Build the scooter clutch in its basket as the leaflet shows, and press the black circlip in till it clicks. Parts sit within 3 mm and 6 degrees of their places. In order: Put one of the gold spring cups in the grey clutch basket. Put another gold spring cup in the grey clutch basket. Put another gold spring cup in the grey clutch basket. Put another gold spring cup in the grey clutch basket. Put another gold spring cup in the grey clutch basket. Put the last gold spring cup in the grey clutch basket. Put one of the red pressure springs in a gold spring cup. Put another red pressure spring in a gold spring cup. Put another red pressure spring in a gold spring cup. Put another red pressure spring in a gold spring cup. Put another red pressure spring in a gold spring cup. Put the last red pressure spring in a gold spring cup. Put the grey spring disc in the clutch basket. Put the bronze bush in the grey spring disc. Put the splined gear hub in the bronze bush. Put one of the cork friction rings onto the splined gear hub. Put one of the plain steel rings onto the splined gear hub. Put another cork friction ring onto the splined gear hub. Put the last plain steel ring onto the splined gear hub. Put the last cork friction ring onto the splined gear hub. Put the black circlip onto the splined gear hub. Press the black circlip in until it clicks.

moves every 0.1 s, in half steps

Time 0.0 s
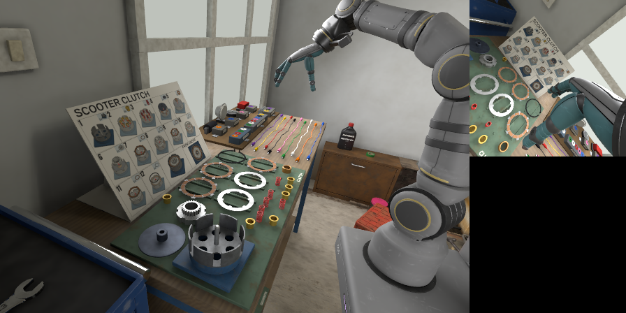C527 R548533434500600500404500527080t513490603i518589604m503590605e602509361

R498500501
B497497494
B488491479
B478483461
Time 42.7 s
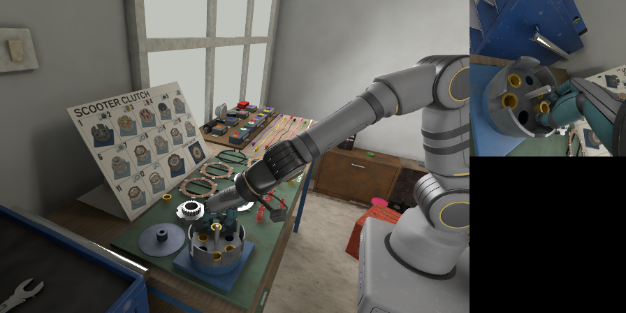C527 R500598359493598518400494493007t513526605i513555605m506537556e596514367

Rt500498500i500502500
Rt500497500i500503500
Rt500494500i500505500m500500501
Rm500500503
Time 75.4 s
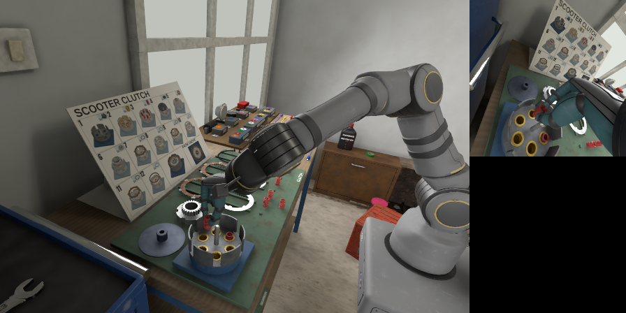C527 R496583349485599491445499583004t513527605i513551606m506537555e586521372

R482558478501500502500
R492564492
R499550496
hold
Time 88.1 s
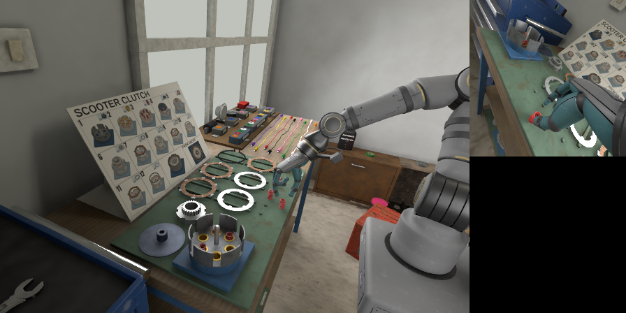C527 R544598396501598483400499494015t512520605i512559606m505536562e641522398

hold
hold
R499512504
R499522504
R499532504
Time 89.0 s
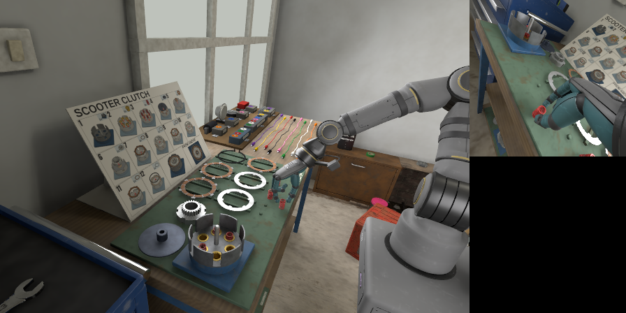C527 R544604397501598483400500494008t512524605i513554606m505536562e639523400

R500506500t500505500i501493500
Rt500505500i501493500
Rt501503499i501495498
Rt501507497i501491496m500500498
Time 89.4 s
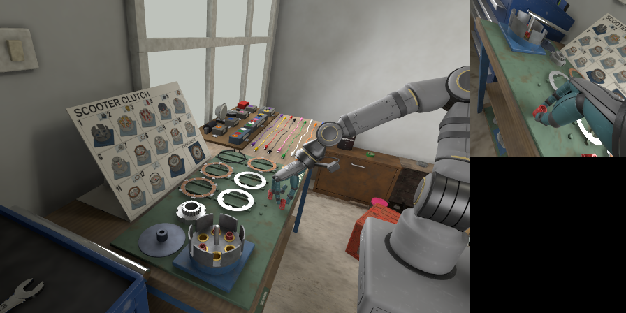C527 R544605397501598483400500494004t512526605i513550607m505536562e638523400

Rm500500497
Rt501510497i502490497
R498496501t501510498m500500497
R498480501i501491498m500500497
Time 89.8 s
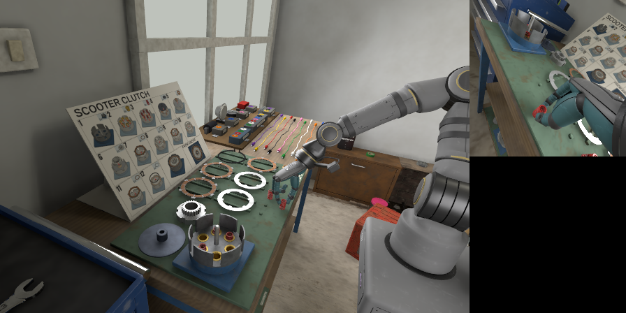C527 R544605397501598483400500494004t513526604i514549606m505536559e638523400

R495460497
R485444481
R470438465m500500497
R448442438
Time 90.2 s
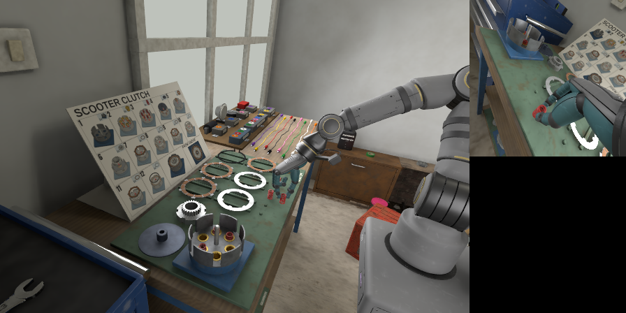C527 R542598395501599483400500494004t513527605i513550606m506536557e639521397

R429448416
R416458399
R407464389
R404470383499500502500
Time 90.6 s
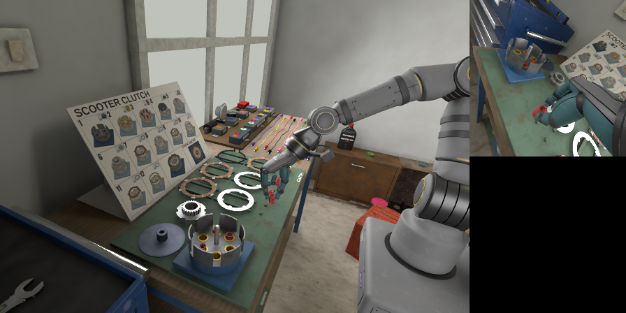C527 R531591381501599483400500494004t513527605i513550606m506536555e628515391

R403474381
R403474381
R404472383
R406476385
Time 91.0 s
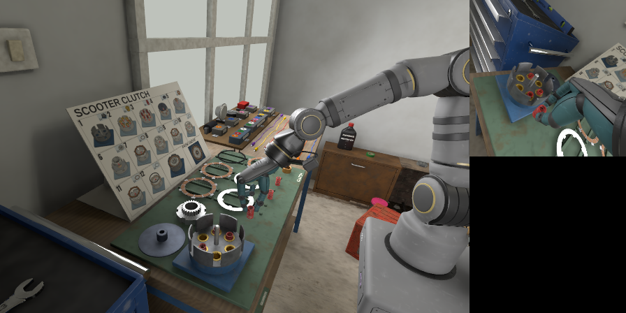C527 R516587362501598482400500494004t513527605i513550606m506536555e614512381

R412486389501500504500
R424504405
R440524423
R461544448
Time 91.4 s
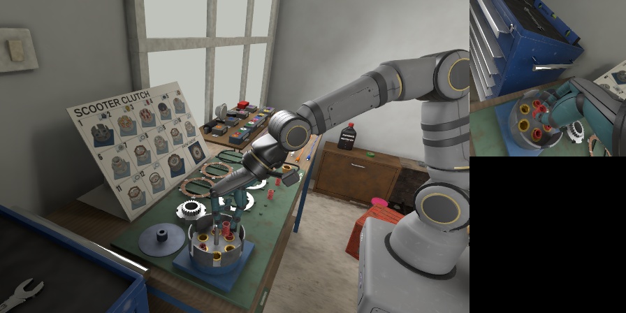C527 R503586347500598483400499494004t513527605i513550606m506536555e601514377

R479554470
R492544488
R497526497
hold
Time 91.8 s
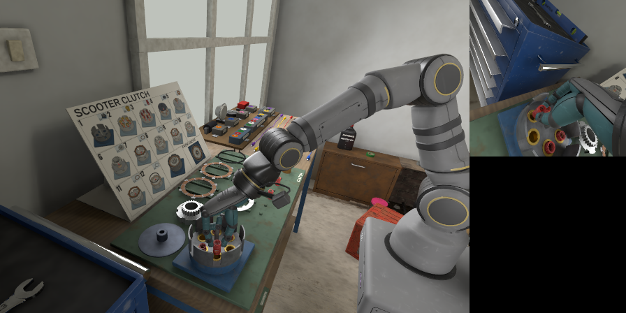C527 R500593343500599483400499494004t513527605i513550606m506536555e595516376

hold
hold
hold
R501502502496500501500
R501506504496500499500
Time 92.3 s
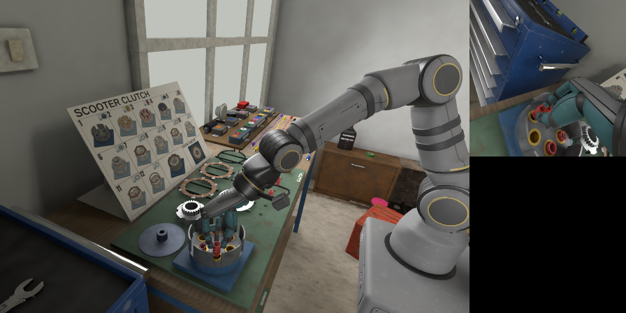C527 R500594343499598483400498494004t513527605i513550606m506536555e595516376

R501508504496500499500
R501510504
R501510502
R501510502
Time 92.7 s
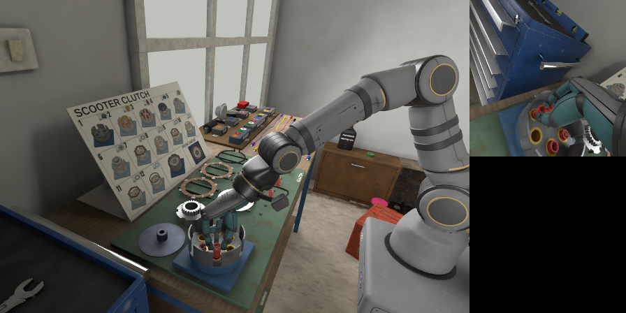C527 R500595343500598481400499494004t513527605i513550606m506536555e595517377

hold
hold
hold
hold
R499504502
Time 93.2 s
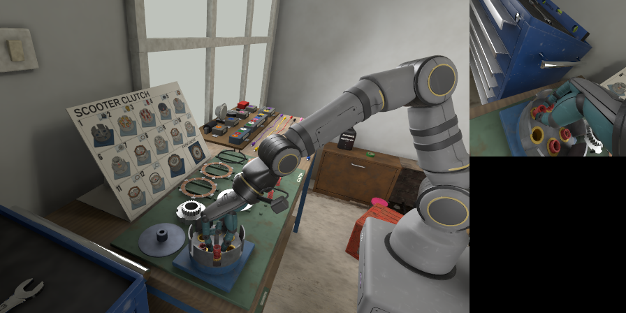C527 R500596343500598481400499494004t513527605i513550606m506536555e594517377

R498508501t500507499i501492498m500501499
R500508500t500502499i500497499m500501500
R500506500t500499500i500501500m500499500
Rt500499500i500502500m500499501
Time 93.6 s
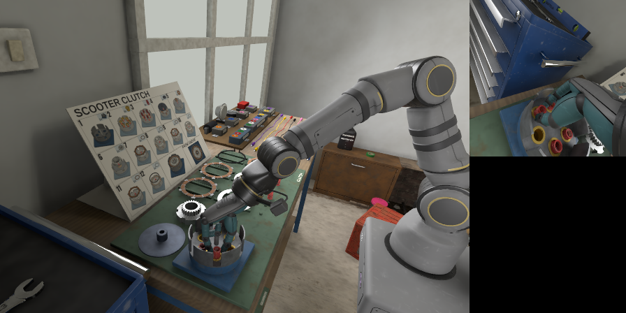C527 R500597343500598481400499494006t512525605i513551606m506537555e594517377

R501502502t501499500i500502500
Rt500498500i499502500
R501496502
R501472502t500494499i500508499m500500502
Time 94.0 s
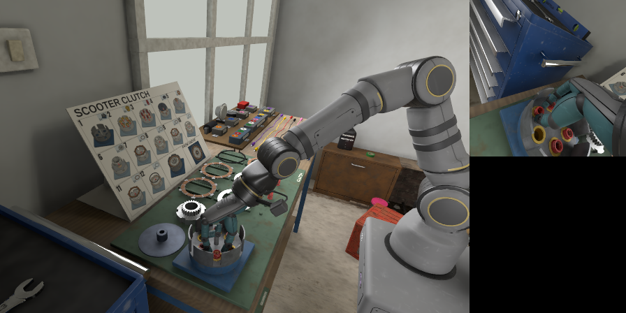C527 R500597343500598481400499494008t513523605i513553606m506536555e594517377

R501446504
R506434513t500497500i500506499
R515438525500496500500i500502500m500500502e538490517
R528454548500492500500m500500505e544492532
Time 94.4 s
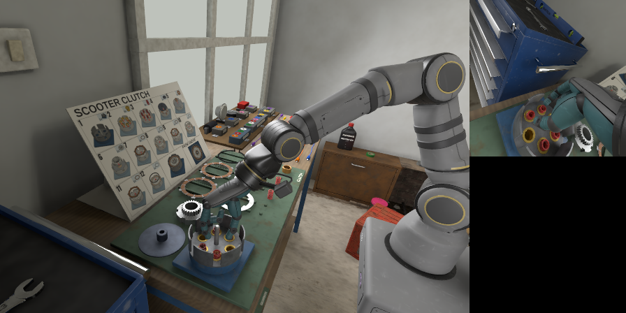C527 R501589344500598481400498494016t513519605i513559605m506536557e598516377

R540472572500488500500
R555494595500484500500
R566510611500482500500
R571520622500482500500
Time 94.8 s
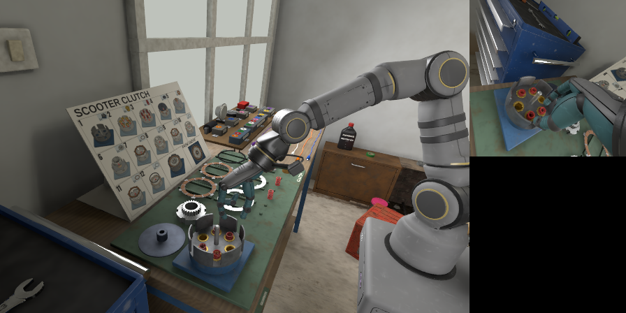C527 R510587359501598481401498485015t513520605i513559606m506536562e606515385

R572524625501480498500
R572526627501480498500
R572528627501480498500
R574530627502480499500
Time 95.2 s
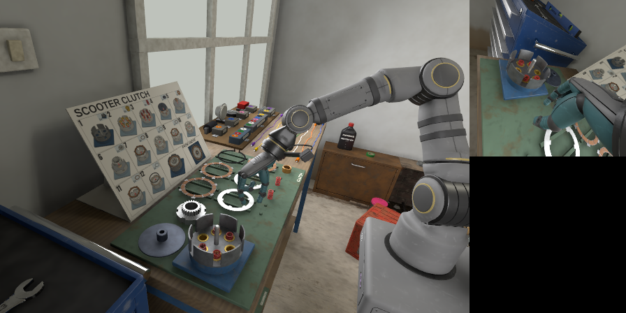C527 R521592379504598482403499475015t513520605i513559606m506536562e616520398

R574530625502480499500
R573530623502480499500
R568528620499482498500e557558557
R560526606499484498500
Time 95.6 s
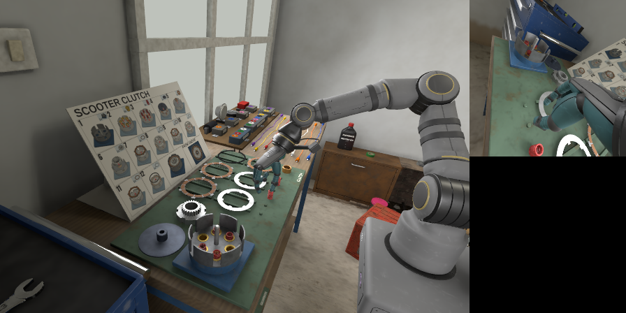C527 R532596398506598483406499465015t513520605i513559606m506536562e627528409

R548520584499486498500
R531514554
R518508528
hold
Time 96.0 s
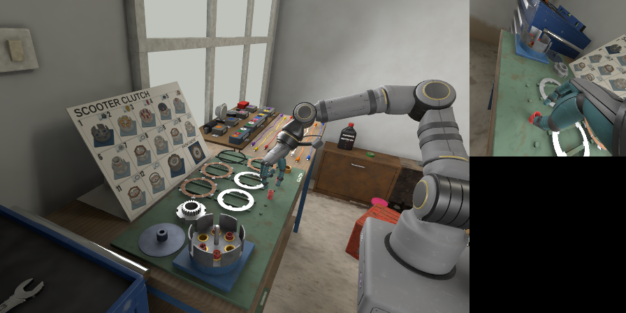C527 R537598407507598483408500460015t513520605i513559606m506536562e631533413

R501500504
hold
hold
R498510501
R498522501
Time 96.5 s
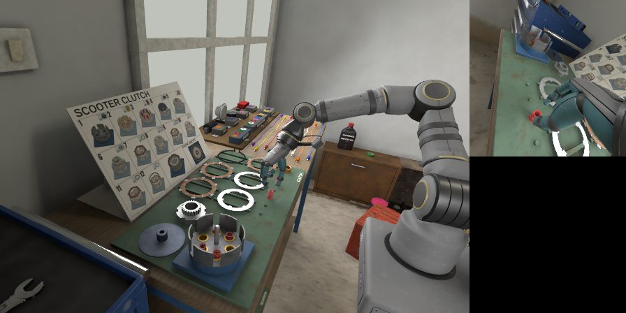C527 R537599407507598483408500460015t513520605i513559606m506536562e631533413

R498532501
R498532501t500504500i500496500
R498526501t500507500i500494500
R498520501i500493500
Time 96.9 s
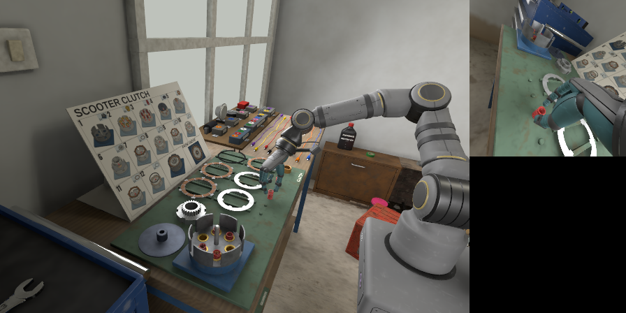C527 R537604407507598483408500460009t513524605i513555606m506536562e630535414

Rt500506500i500493500
R500506500t500506500i501493500
Rt500502500i501493500
Rt500505498i501495498
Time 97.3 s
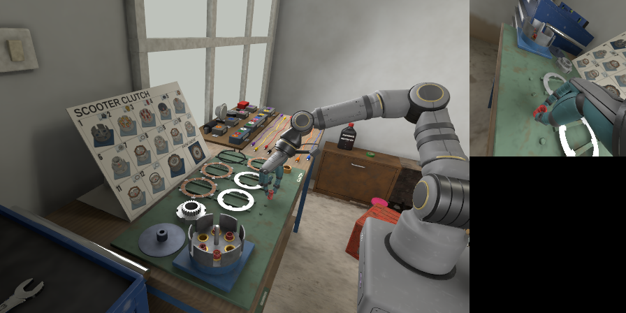C527 R537605407507598483408500460005t513526605i513551607m506536562e630535415

Rt500508497i501492497m500500498
Rt501509497m500500497
Rt501511497i501491497
R500496500t501510498m500500497
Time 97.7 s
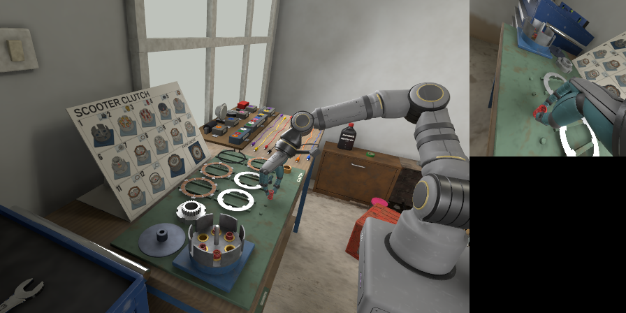C527 R537605407507598483408500460003t513527605i513550606m506536559e630535415

R498480501
R496462495
R488446480500492500500m500500497
R479440460500486500500
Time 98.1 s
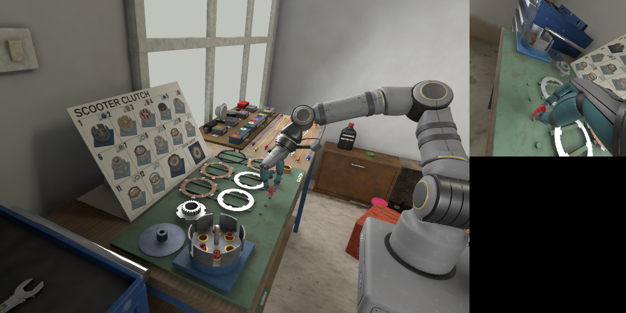C527 R537601406507598483409500459003t513527605i513550606m506536557e630534414

R464440431500474500500
R451448406500466500500
R442458387501460502500m500501499
R435466375499458502500
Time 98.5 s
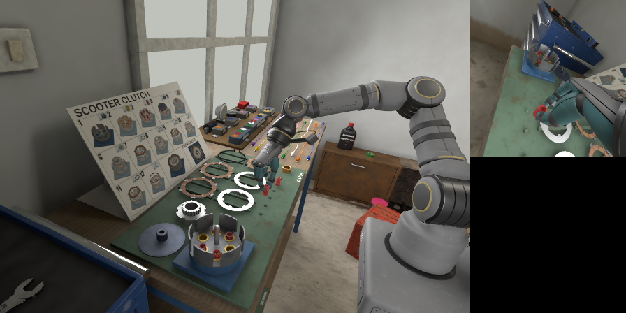C527 R529591392510598485418500443004t513527605i513550606m506537555e623532412

R433470369499458502500
R432474365498456501500
R434476365498456501500
R434478367498456501500e385524475
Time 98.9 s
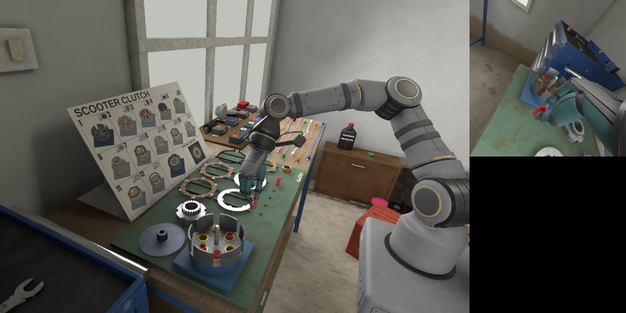C527 R520588373513598487431499427004t513527605i513550606m506537554e607533411

R436482372499458502500e386528469
R440492380499462502500
R449506398499468502500
R459522418498474501500
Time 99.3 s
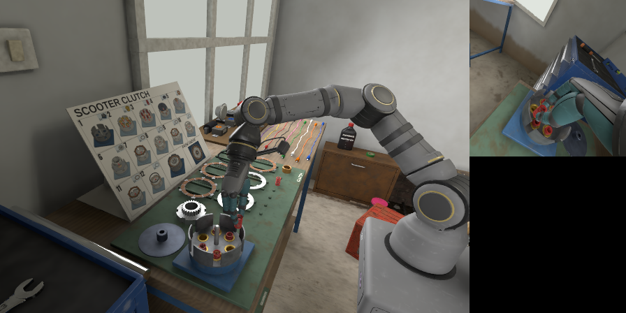C527 R510586353515598490450499413004t513527605i513550606m506537554e590537405

R473538445500482500500
R485548469
R494538485
R499524496
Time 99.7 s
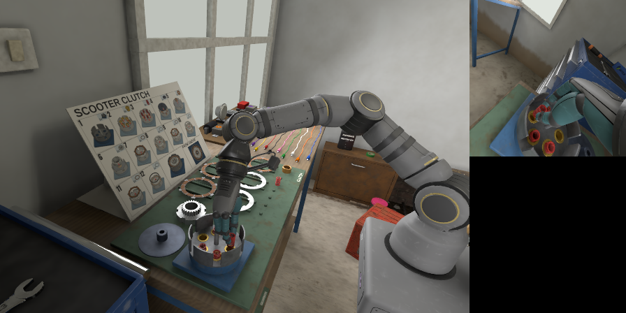C527 R507593347516598491455499410004t513527605i513550606m506537554e582541402

hold
hold
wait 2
R499500502499500496500
R499504502500500494500
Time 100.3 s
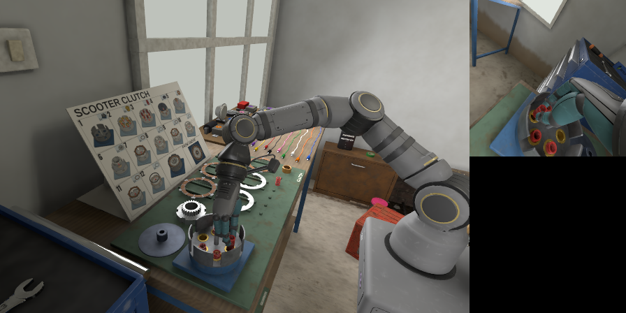C527 R507594347516598491455499410004t513527605i513550606m506537554e582542402

R499508502500500494500
R499510502
R499510502
R501510502
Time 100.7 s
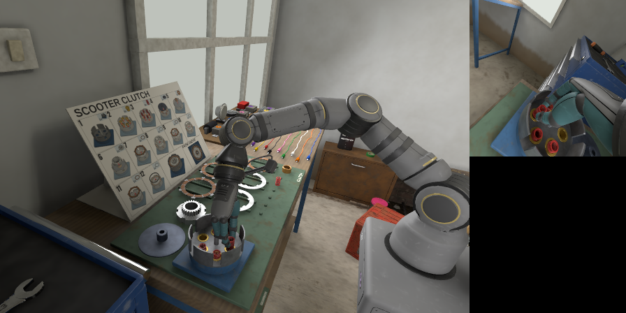C527 R507595347519598491455500410004t513527605i513550606m506537554e581543402

hold
hold
R500500500
hold
Rt502510497
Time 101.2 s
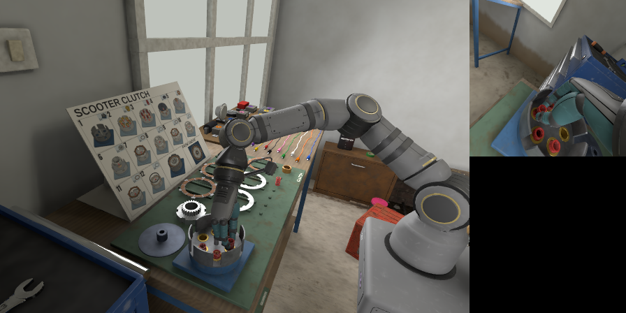C527 R507596347518598491455500410004t513527605i513550606m506537554e581543402

hold
hold
R501504502
R501508502t501507498i501493498
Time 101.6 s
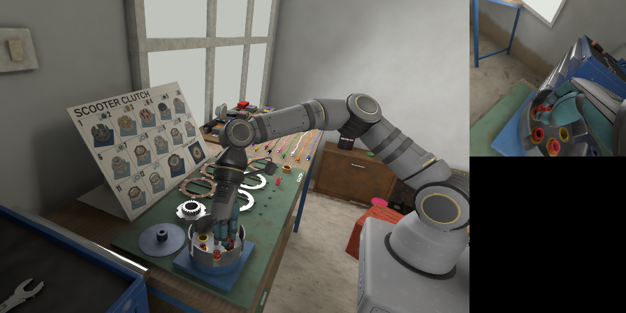C527 R507596347518598491455500410004t514528605i513551606m506537554e581543402

R501508502t500502499i500498499
R501506502t500499500i500501500
Rt500499500i500501500
Rt500498500i500502500
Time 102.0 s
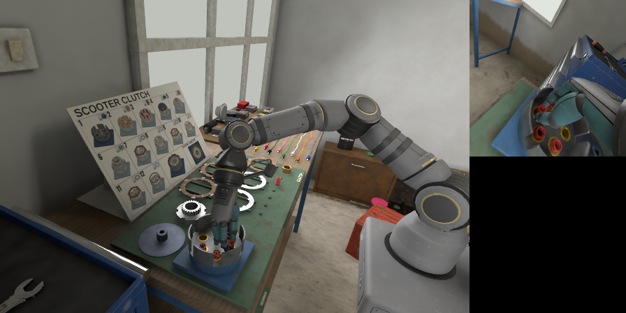C527 R507597347518598491455500410006t513526605i513552606m506537554e581543402

Rt500498500i500502500
R502496499t500495500i500505500m500500501
R502478501m500501503
R504458507500502500500t499500500i500501500m499501504
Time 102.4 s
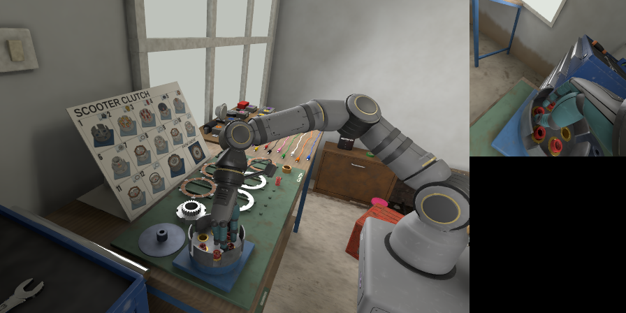C527 R507597347519598491455500410012t513522605i513556606m506538555e581543402

R513450523502506501500t500498499i500503499m499499506
R522452542505512503500m500498504
R535468567508520506500m500499503
R547482587510528508500t500498500m500500502e590458533
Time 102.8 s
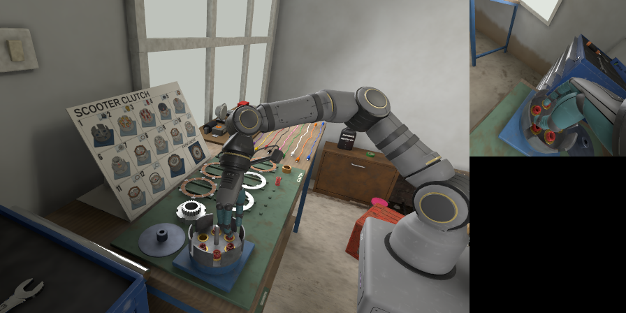C527 R509590352516598492451501413014t513521604i513558605m505536561e587538403

R556496605511534509500
R563506615513538511500
R567514623513540511500
R569518624515540510500
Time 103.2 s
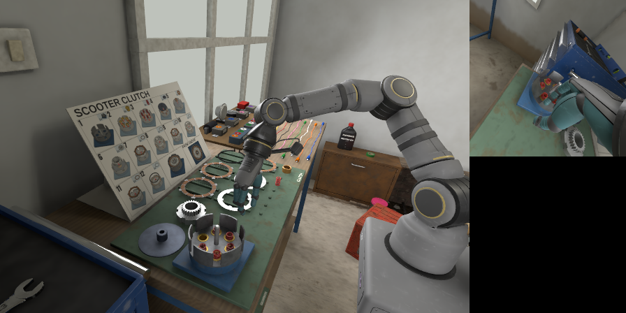C527 R518590370509599496435503424016t513520604i513559605m505537562e604531408

R568520627515540510500
R568520627515540510500
R568518627515540510500
R567518625515540510500
